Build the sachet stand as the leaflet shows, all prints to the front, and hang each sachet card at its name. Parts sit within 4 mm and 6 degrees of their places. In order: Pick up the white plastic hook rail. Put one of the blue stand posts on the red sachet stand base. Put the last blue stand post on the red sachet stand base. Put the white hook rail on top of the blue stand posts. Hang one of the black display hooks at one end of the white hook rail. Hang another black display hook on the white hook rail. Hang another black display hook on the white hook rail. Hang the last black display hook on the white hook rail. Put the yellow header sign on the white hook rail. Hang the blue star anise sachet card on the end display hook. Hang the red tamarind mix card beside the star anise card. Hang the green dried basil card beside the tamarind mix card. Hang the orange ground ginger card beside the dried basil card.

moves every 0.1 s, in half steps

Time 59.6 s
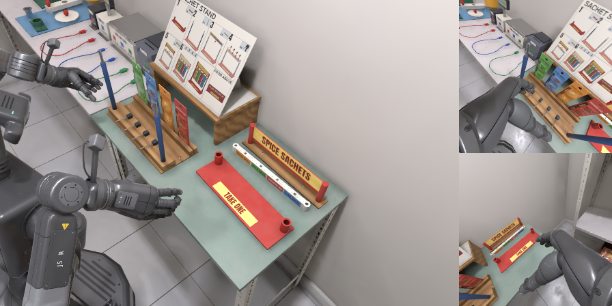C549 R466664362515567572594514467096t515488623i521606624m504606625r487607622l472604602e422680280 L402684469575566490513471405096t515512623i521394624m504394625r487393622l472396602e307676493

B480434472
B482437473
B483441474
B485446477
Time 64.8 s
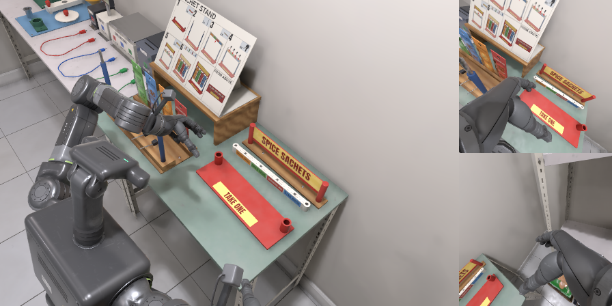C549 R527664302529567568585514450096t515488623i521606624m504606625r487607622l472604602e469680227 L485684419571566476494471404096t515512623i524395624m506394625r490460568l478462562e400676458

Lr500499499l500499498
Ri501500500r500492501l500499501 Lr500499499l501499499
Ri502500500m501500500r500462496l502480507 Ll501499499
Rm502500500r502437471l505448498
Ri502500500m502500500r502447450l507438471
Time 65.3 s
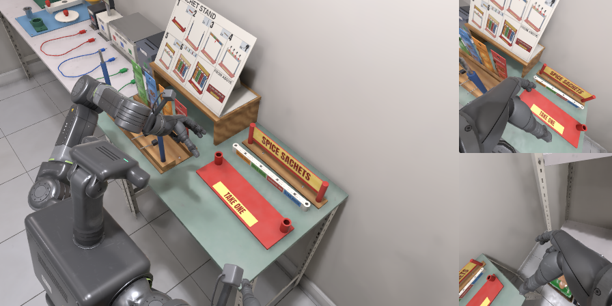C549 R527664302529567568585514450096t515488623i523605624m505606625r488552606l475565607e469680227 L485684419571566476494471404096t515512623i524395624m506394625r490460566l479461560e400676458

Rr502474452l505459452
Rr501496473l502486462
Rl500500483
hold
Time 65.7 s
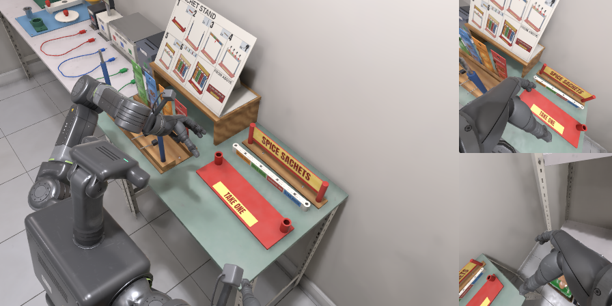C549 R527664302529567568585514450096t515488623i524605624m506606625r490540567l478538561e469680227 L485684419571566476494471404096t515512623i524395624m506394625r490460566l479461560e400676458

Rr500500499l500501498
R503498500501498502500r500500499l501501499
R508500501503496500500l501501499
R517500503506494501500
R524502503507490503500
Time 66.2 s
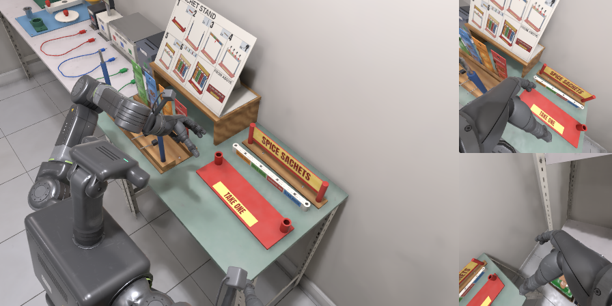C549 R529664302527566570586515452096t515488623i524605624m506606625r490540566l479539560e471681226 L485684419571566476494471404096t515512623i524395624m506394625r490460566l479461560e400676458

R531502505509488506500e545524498
R540506508512486506500e556530500
R546510514512482506500e564534501
R554512518515480507500e569536505
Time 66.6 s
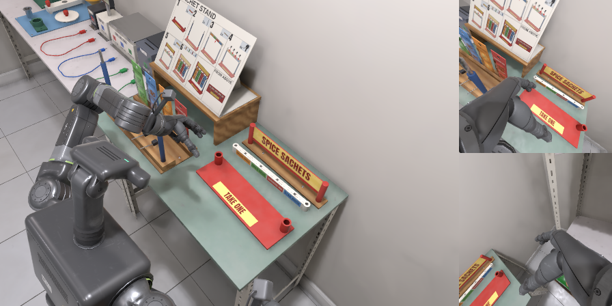C549 R536666304517562577590522462096t515488623i524605624m506606625r490540566l479539560e481687226 L485684419571566476494471404096t515512623i524395624m506394625r490460566l479461560e400677458

R559514525513478508500e579538511
R564518536513476508500e587540519 L498500501
R569524549512474506500e593542528
R571528563510472508500e597540537
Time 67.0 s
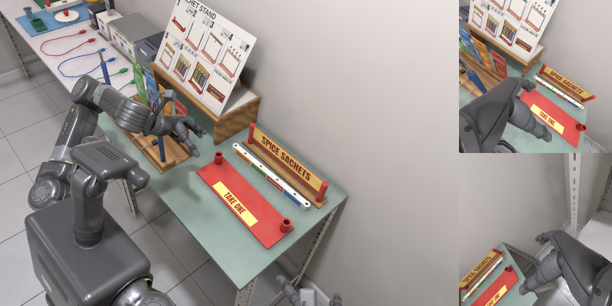C549 R548669310501555583593530480096t515488623i524605624m506606625r490540566l479539560e497694229 L485684419571566476494471404096t515512623i524395624m506394625r490460566l479461560e400676458

R570530575510470508500e599538547
R566534590507468507500e599532557
R560536607503468505500e600528569
R554538621500468503500e599520582
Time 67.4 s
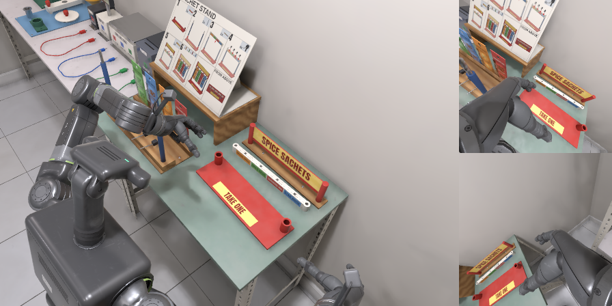C549 R559675324482551584594535499096t515488623i524605624m506606625r490540566l479539560e517701241 L485684419571566476494471404096t515512623i524395624m506394625r490460566l479461560e400677458

R544538635497466500500e596516594
R531540645495466496500
R518538654491466494500e579500608
R502540660488466489500e567482612
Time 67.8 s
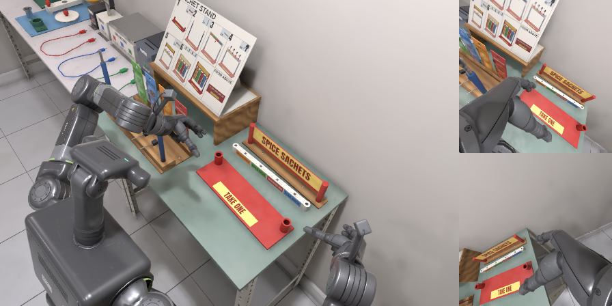C549 R568685354461554575591535522096t515488623i524605624m506606625r490540566l479539560e536704261 L485684419571566476494471404096t515512623i524395624m506394625r490460566l479461560e400676458

R489534662485468486500e555470613
R478538660483468483500e546470617
R469534654482468478500e535466620
R460532645480470475500e524460620
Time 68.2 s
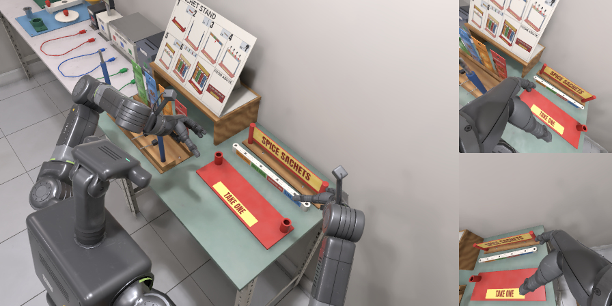C549 R564693385452566558587529540096t515488623i524605624m506606625r490540566l479539560e545697284 L485684420571566476494471404096t515512623i524395624m506394625r490460566l479461560e400676458

R452532634480472472500e513456616
R451530625479474471500e503456613
R453528614480476468500e494454607
R452524602480478468500e487458600
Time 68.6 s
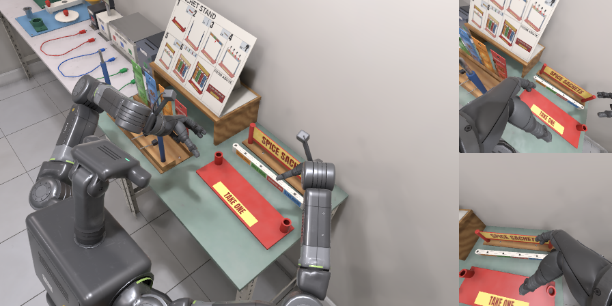C549 R556700409457582538583519552096t515488623i524605624m506606625r490540566l479539560e546689306 L485684419571566476494471404096t515512623i524395624m506394625r490460566l479461560e400676458

R455518588483480468500e481458587
R458518576484480470500e478464579
R464514567486482470500e475462572
R469512556488486472500e474468564
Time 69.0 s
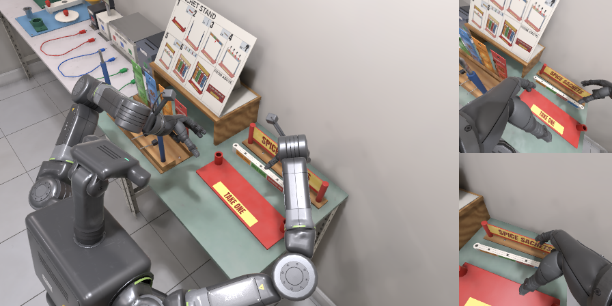C549 R549705425471593523578509562096t515488623i524605624m506606625r490540566l479539560e542681322 L485684419571566476494471404096t515512623i524395624m506394625r490460566l479461560e400676458

R473508546489488474500e475472554
R478506535489490478500e475476544
R482502527493492483500e481484535
R487502519495494486500e485488528
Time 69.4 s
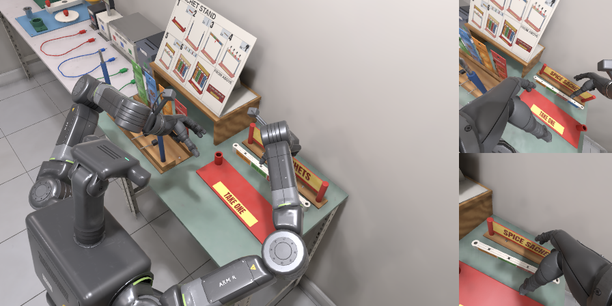C549 R545706432484598514574502567096t515488623i524605624m506606625r490540566l479539560e537676331 L485684419571566476494471404096t515512623i524395624m506394625r490460566l479461560e400676458

R492500513
R498498504499498496500
hold
R499498498
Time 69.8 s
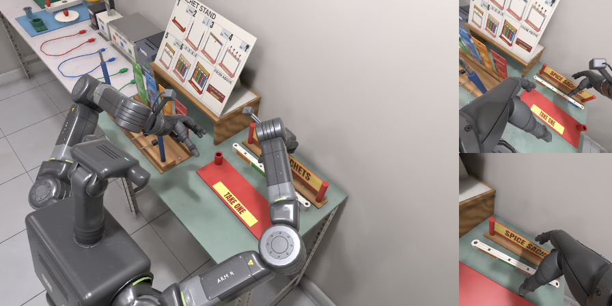C549 R544707434488598513573500568096t515488623i524605624m506606625r490540566l479539560e536675333 L485684419571566476494471404096t515512623i524395624m506394625r490460566l479461560e400676458

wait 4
R498496497
R497494495
hold
hold
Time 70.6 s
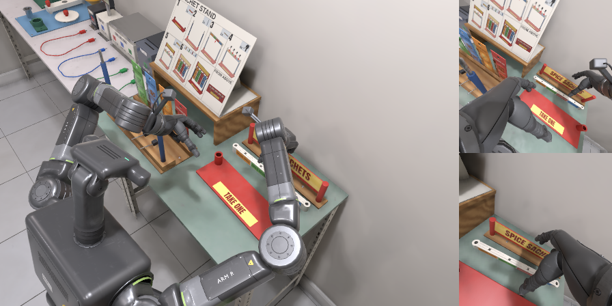C549 R544706434488598513573500568096t515488623i524605624m506606625r490540566l479539560e536675333 L485684420571566476494471404096t515512623i524395624m506394625r490460566l479461560e400676458

R499498498
hold
Rt500503501i500494501m500497500 L499498498501502502500t500497501i500506501m500503500
Rt500508501i500488501m500491500 L493496497504512502500t500491501i500512501m500509500
R499498498t500512501i500486501m500488500 L487496499511524505500t500488501i500514501m500512500
Rt500512500i500488500m500488500 L477494499517540507500t500489500i500512500m500512500
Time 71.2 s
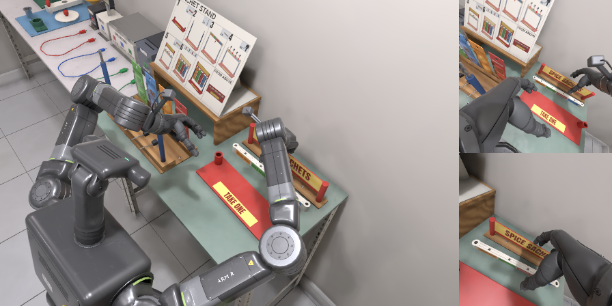C549 R544706434488598513573500568085t515496624i524594626m506598625r490540566l479539560e536675333 L484684419568568473488474404084t515504624i524406626m506402625r490460566l479461560e398677459

R499500498t500511500i500489500m500488500 L471492501522554511500t500489500i500511500m500512500
R499502498t500512500i500489500m500488500 L464490501528564512500t500487500i500511500m500512500
R499504498t500514500i500489500m500488500 L462492502531568513500t500486500i500509500m500512500
R500506500t500512500i500495500m500488500 L460492502534572510500t500495500i500505500m500505500
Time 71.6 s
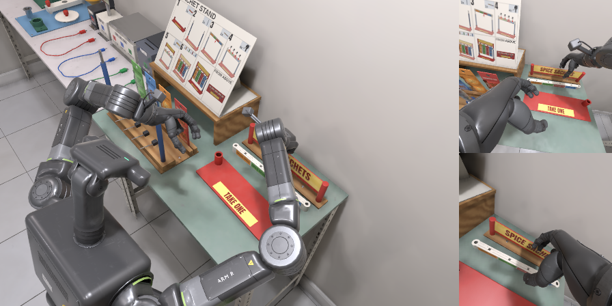C549 R544707434488598513573500568055t515511624i524580626m506583625r490540566l479539560e536675333 L477683419550578462453488413055t515489624i524420626m506417625r490460566l479461560e390682461

R500508500t500504500i500495500m500495500 L461492503535572507500t500497500i500503500m500505500
R500512500t500503500m500495500 L457492506535572505500t500501500m500501500
R500514500t500503500 L456492507537570503500t500490499i499506499m500505499r500500498l500500498
R500516500t500504499i500497499m500497499r500500499l500500499 L455494505537572501500t500498500i500500499m501502500r500501500l500500499
